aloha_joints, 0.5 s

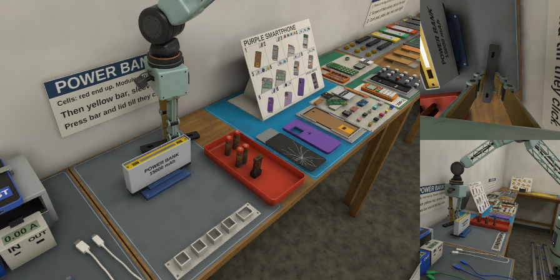R joints -22 50 81 0 49 128, 873 348 32, 0 0 -100, 97 -26 0, 28. Torso joints 155. Camera 249 767 597, 58 -54 -61, -67 -74 3
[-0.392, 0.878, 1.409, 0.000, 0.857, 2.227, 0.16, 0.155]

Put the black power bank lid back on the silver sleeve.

[-0.395, 0.846, 1.394, 0.000, 0.904, 2.231, 0.00, 0.155]
